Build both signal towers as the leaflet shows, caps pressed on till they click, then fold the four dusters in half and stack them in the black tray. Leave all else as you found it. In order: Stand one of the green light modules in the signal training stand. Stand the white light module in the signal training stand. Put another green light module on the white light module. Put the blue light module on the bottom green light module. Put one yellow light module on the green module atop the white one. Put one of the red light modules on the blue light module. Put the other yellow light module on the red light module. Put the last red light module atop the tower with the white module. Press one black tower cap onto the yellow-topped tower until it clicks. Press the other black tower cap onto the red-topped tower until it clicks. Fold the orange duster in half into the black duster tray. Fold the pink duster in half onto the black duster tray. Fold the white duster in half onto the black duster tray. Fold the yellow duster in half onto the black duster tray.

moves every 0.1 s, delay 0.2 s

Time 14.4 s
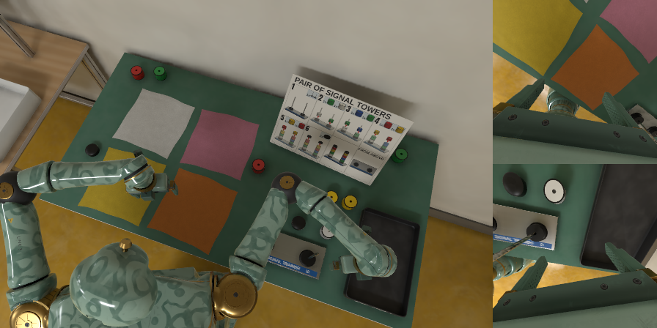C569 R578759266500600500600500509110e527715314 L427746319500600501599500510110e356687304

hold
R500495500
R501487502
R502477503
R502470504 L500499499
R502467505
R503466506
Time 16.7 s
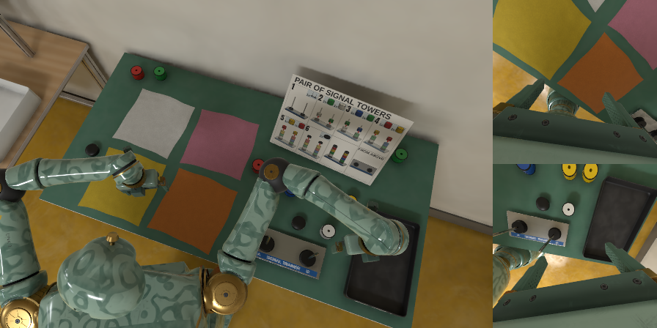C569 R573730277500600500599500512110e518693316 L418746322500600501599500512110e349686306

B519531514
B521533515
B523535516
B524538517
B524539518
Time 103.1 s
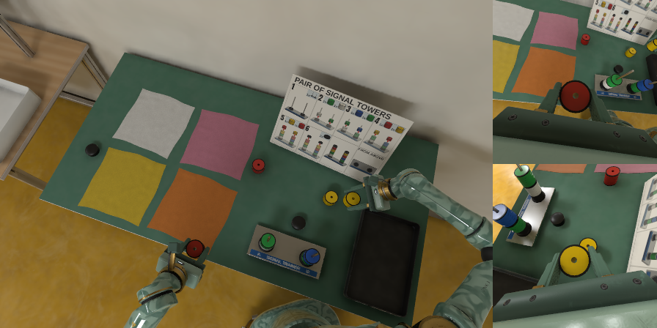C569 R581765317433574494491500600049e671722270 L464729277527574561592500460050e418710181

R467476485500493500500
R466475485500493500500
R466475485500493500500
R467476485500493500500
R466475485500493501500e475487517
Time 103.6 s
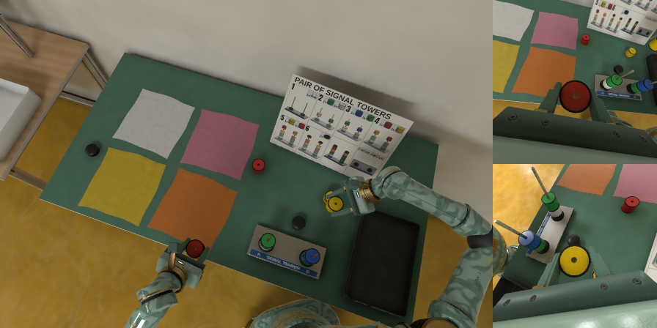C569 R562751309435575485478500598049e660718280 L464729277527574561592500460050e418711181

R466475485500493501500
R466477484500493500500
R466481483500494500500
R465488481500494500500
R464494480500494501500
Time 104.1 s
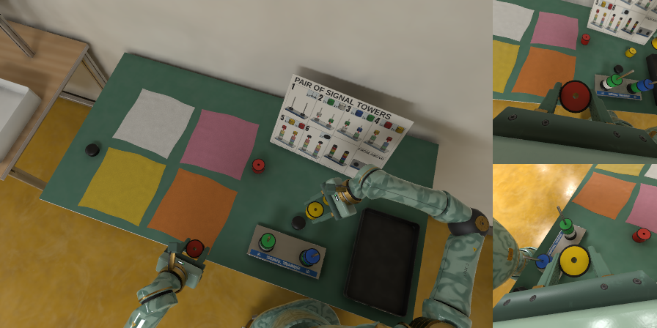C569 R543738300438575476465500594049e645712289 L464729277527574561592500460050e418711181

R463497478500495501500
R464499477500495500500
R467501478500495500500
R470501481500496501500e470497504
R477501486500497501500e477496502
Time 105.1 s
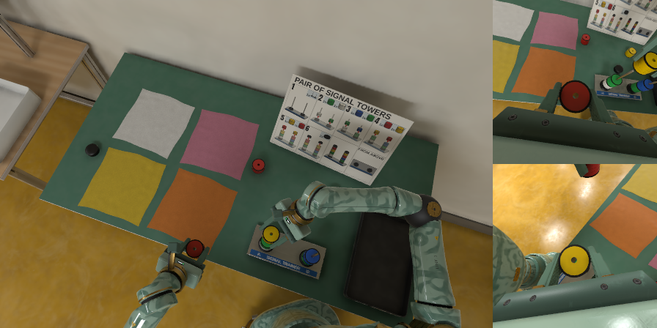C569 R512735281443575466449501586049e615708296 L464729277527574561592499460050e418711181

hold
hold
hold
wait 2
R501504499
R501508499
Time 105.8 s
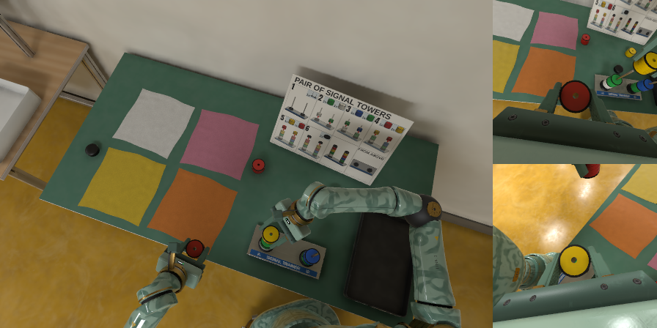C569 R512735281443575466449500586049e615707296 L464729277527574561592499460050e418711181

R500508500
R500508500
R500509499
R501509500
R501508500
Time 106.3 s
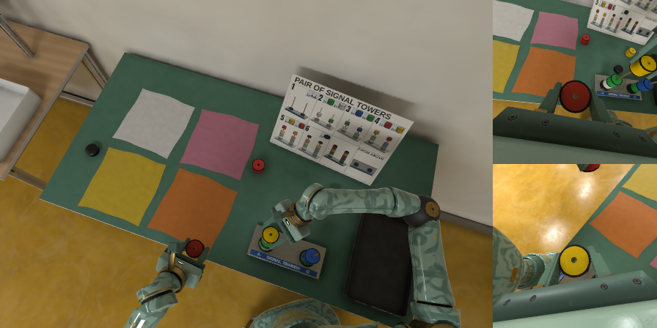C569 R512739281443575466449500586049e615710296 L464729277527574561592499460050e418711181

R500508499
R501512500
R501515500
R501518499
R501521499
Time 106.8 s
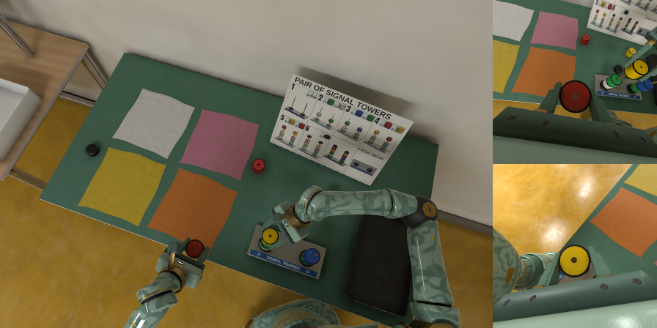C569 R512744281443575466450500586049e616713296 L464729277527574561592499460050e418711181

R501522500
R501521500
R501519500
R501516500
R501511500
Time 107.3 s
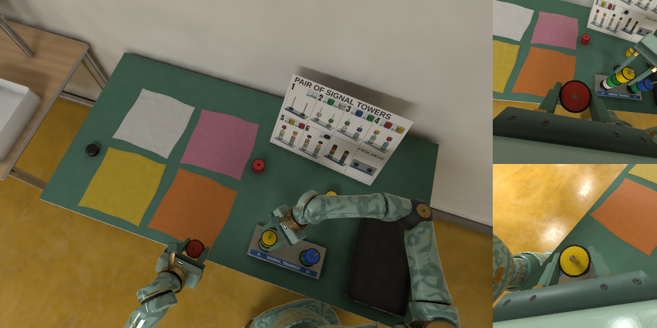C569 R512756281443575466449500586049e616721296 L464729277527574561592499460050e418711181

R501508500
hold
hold
hold
R501501499500499499527
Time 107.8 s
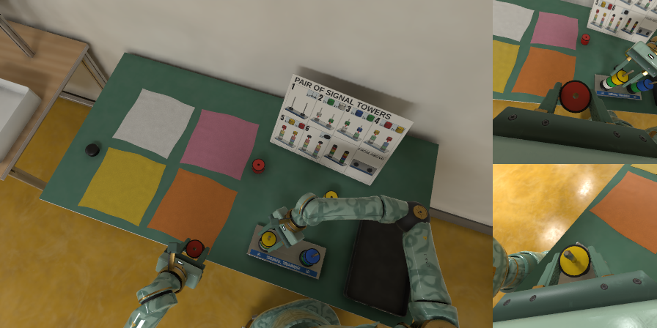C569 R512762281442574466450500586049e616725296 L464729277527574561592499460050e418711181

hold
hold
R500499500
hold
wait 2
R505493502
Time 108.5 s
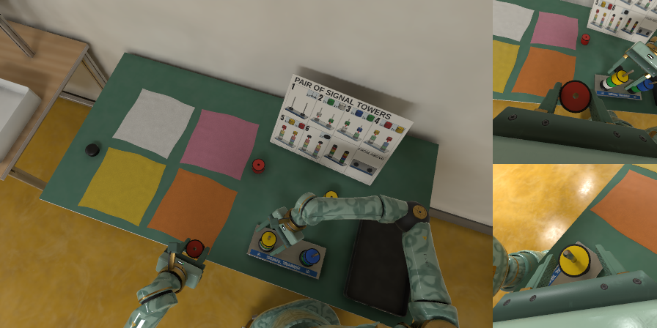C569 R512762281443575466449501586076e616725296 L464729277527574561592499460050e418711181

R510486505500501501500
R515480508
R517477511500502500500
R514482515500506500500
R510490518500510501500
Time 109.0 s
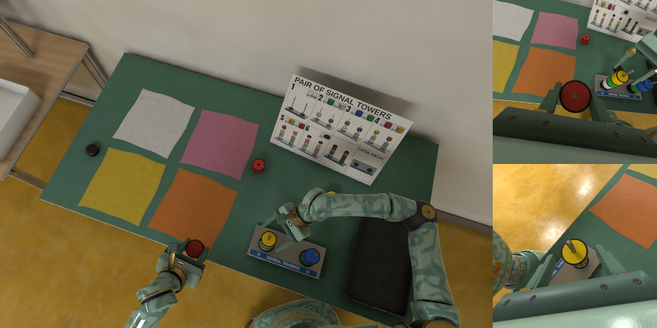C569 R517755284442574467450500587076e620722296 L464729277527574561592499460050e418711181

R507495521500513501500e513492498
R505498524500515500500
R504500524500516500500
R504500524500515500500
R504500524500515500500
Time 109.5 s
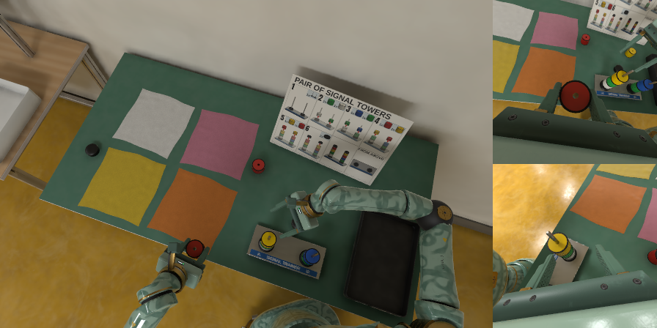C569 R521752296436574480471500596076e628717295 L464729277527574561592499460050e418711181

R505500524501516500500
R505500524501516500500
R503501524500516501500
R500504527500516500500
R496508530501516500500
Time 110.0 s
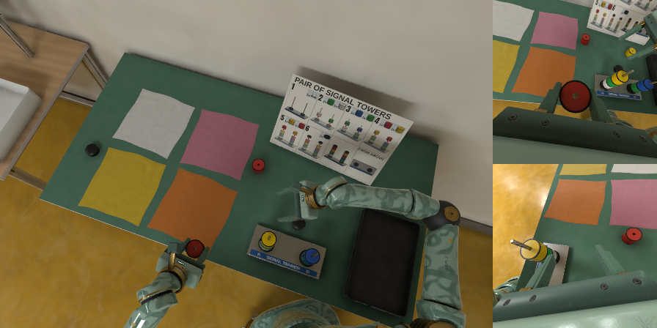C569 R523752310433574500500500600076e631715294 L464729277527574561592499460050e418711181

R493511531501515500500
R492513532500515500500
R491514532501515500500
R490515532501515500500e480502503
R491514532501516500500
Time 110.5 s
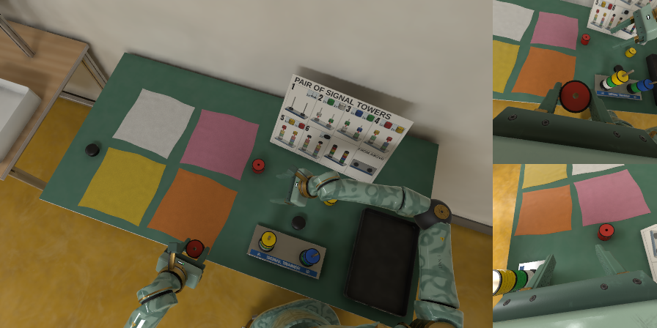C569 R520758327436574520530501595076e626716295 L464729277527574561592500460050e418711181

R491513532501516500500
R491514532501515500500
R491516530501514500500
R490520526501512501500
R489523520500509501500
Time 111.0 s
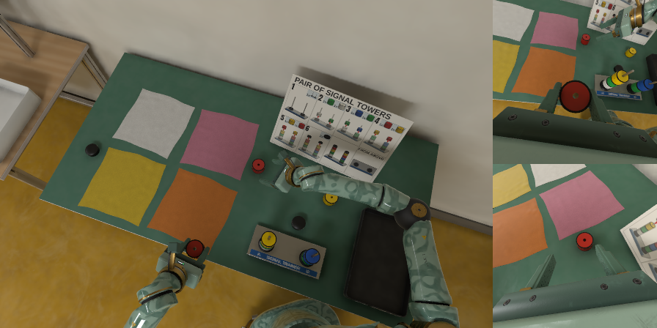C569 R514766345445574537556500583076e614718296 L464729277527574561592500460050e418711181

R489527515500506500500
R488530512501504500497
R489529510501503500500
R491526508501501500496
R493520505
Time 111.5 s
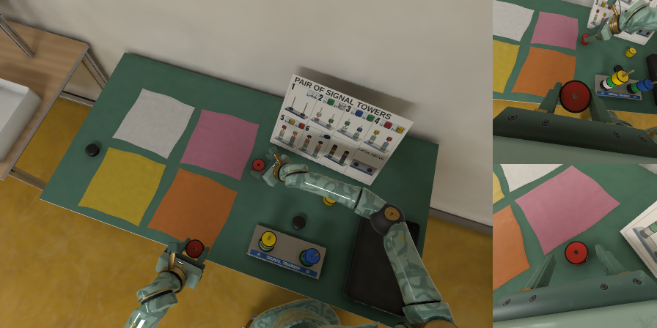C569 R508781355450574544566500575076e599726294 L464729277527574561592500460050e418711181

R495514503
R497507502
hold
hold
R501499499500500500494
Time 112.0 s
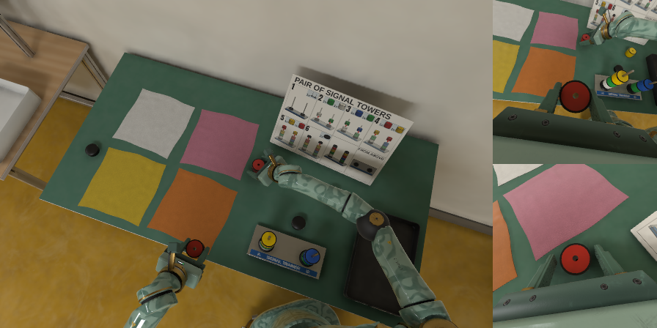C569 R505789357450574545567500574072e591732291 L464729277527574561592499460050e418711181

hold
R500500500500500499494
R500500500
R500499499500500500494
hold
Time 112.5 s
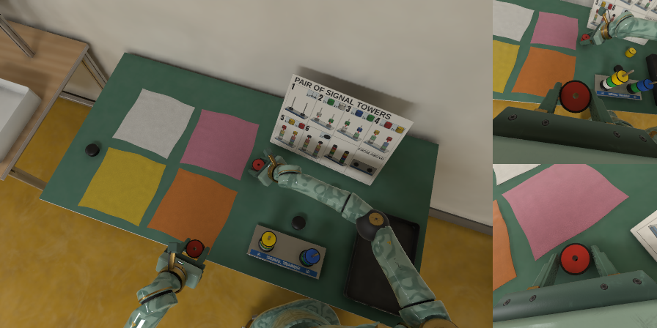C569 R505789357450574545567499574060e591732291 L464729277527574561592499460050e418711181

R500499500500500500494
hold
R500499499500500500494
hold
hold
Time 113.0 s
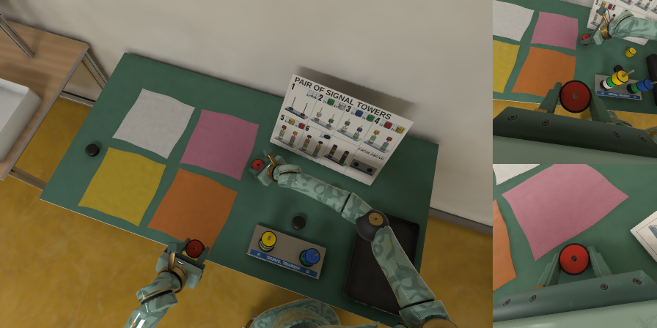C569 R505789357450574545567500574049e590732291 L464729277527574561592499460050e418711181

hold
R502490498e506491504
R504479496
R507468494
R508461491
R510462487500498500500
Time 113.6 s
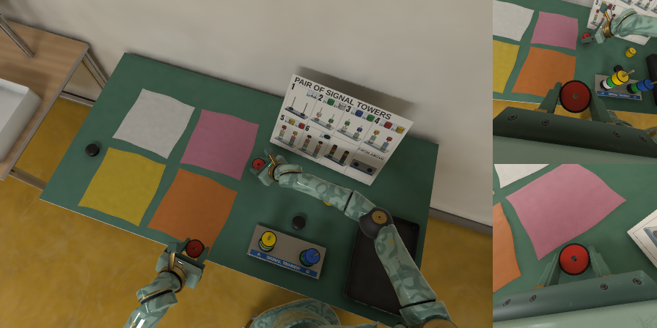C569 R506785357450574545567499574048e593729293 L464729277527574561592499460050e418711181

R512466483499495500500
R515470477499491500500
R517473472500488500500e535484502
R519476468499487500500
R519477467499487500500
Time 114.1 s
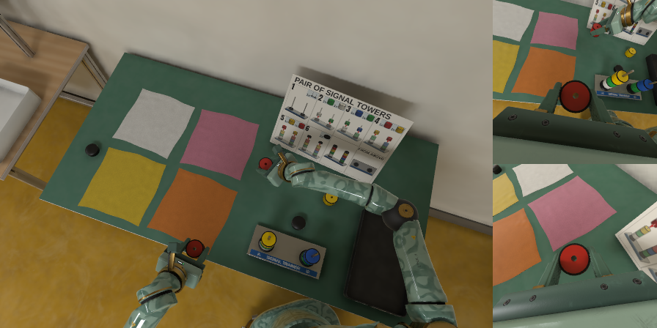C569 R512766349447574541561500579048e608719296 L464729277527574561592499460050e418711181

R519477468499486500500
R519477468499486500500
R519477467499486500500
R520477467499486500500
R520477467499486500500
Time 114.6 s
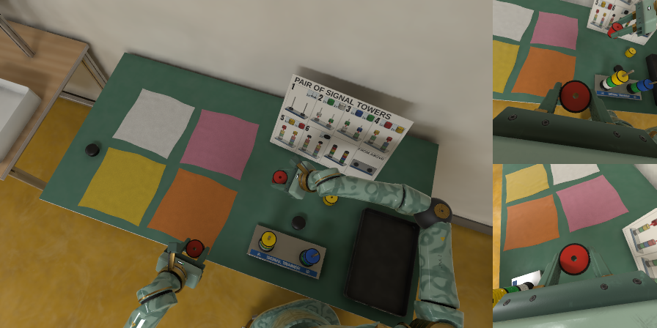C569 R523753331438574527540500592048e627713295 L464729277527574561592499460050e418711181

R520476467500487500500
R519477467500487499500
R519479466499486499500
R517482465499486500500
R516486463499487500500e518494491
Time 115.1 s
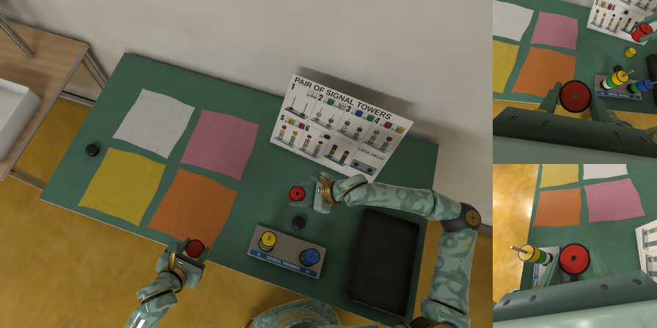C569 R534740314434574512517499599048e641709291 L464729277527574561592499460050e418711181

R513492460500488500500e517494491
R511497458500488500500e512500493
R510499456500488500500e510502494
R509501457499489500500e510500494
R508501460499490500500
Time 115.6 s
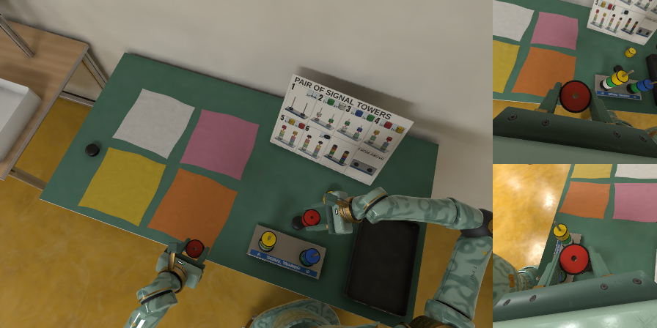C569 R542734293433574496493499600048e651706286 L464729277527574561592499460050e418711181

R508500464500491500500
R507500471500492500504
R504500480500494500500
R502500490
hold
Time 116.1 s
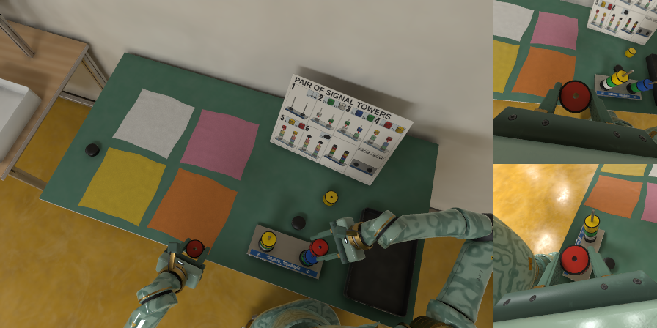C569 R547735273435574484476499597048e655706283 L464729277527574561592499460050e418710181

hold
hold
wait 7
R500502499498500501500
R500505499497500503500
R500507500
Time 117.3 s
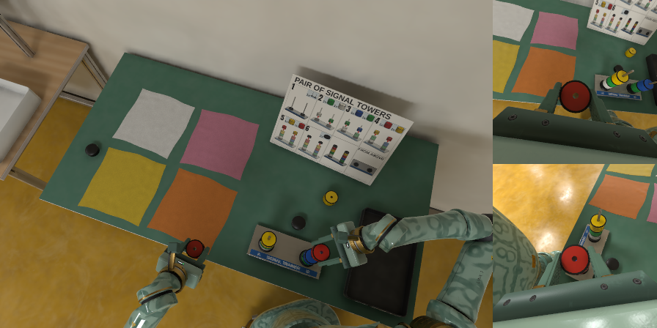C569 R548735270435574483474499596048e655707283 L464729277527574561592499460050e418710181

R500507500
R500506499
R501506499
R501507500
R500508500
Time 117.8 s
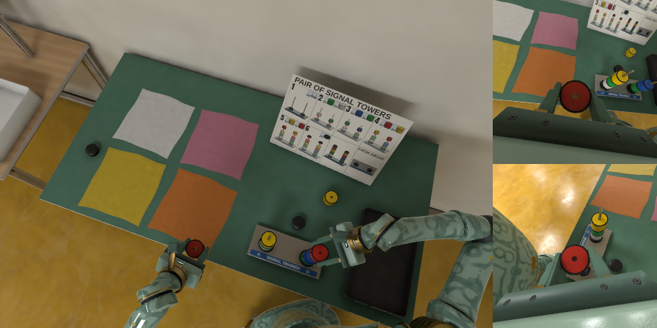C569 R547738270433572481474501596048e656710282 L464729277527574561592499460050e418710181

R500511499
R500514499
R501517500
R501520499
R500522499
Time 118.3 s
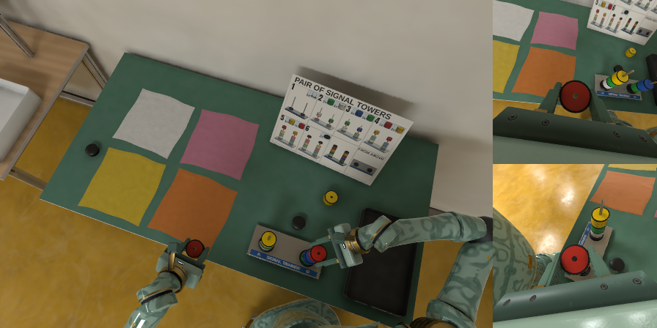C569 R547744270433572481474501596048e657713282 L464729277527574561592499460050e418710181

R500521500
R501518500
R501515499
R500511499
R500507500
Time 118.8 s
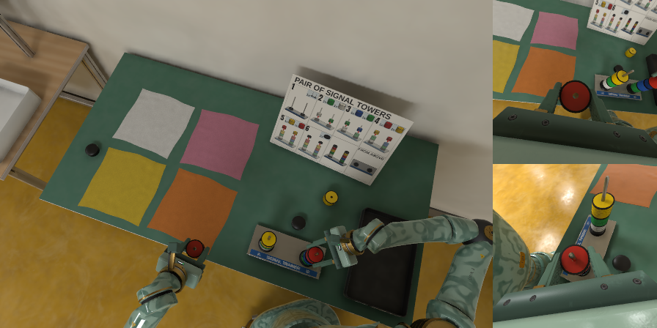C569 R548756270433572481474501596048e657720282 L464729277527574561592499460050e418710181

R500504500
hold
hold
R501500499500500500528
hold
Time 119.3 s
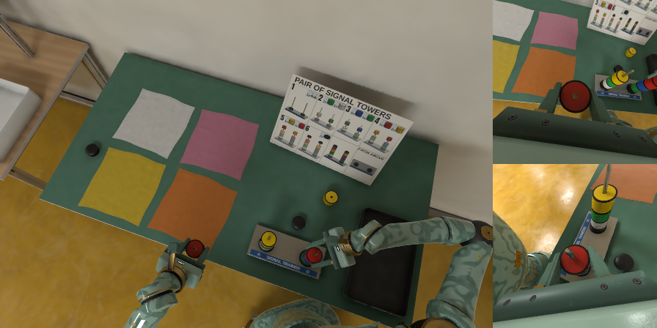C569 R547759270433571481474501596048e657722281 L464729277527574561592499460050e418710181

hold
R500499500
hold
hold
hold
R505494501
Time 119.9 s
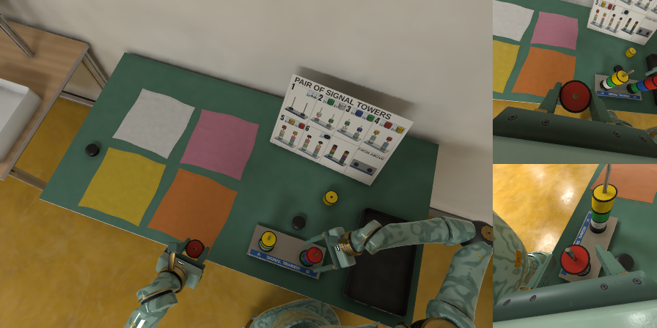C569 R548759270433571481474501596076e658722281 L464729277527574561592499460050e418710181

R511487502
R517482504
R520481507
R519488514
R517497520500502499500
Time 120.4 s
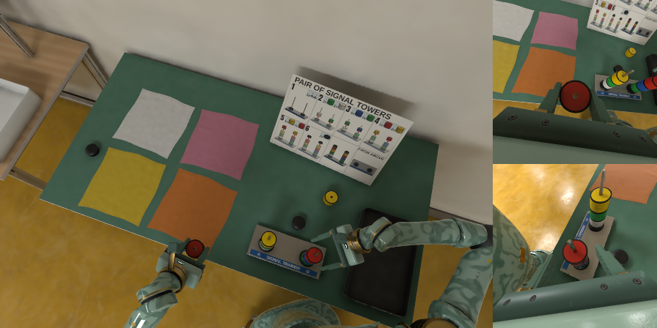C569 R553753272433571481474501597076e662719278 L464729277527574561592499460050e418710181

R516504525500503499500
R514509528500503499500
R514512529500503499500
R514512529501503499500
R513511529501503499500
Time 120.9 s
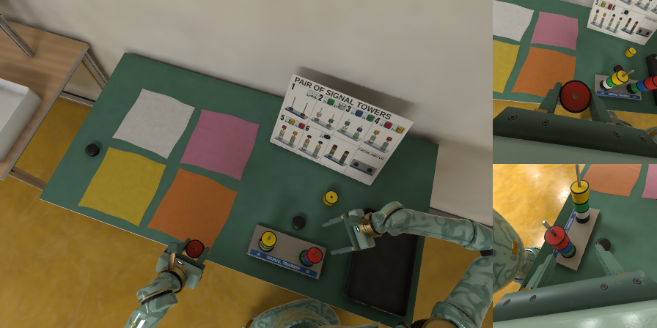C569 R562754285433572484478501598076e668718272 L464729277527574561592499460050e418710181

R513511530500504499500
R514512529500504499500
R514511529501504499500e499500501
R514510529501503499500e500499501
R513511529501503499500
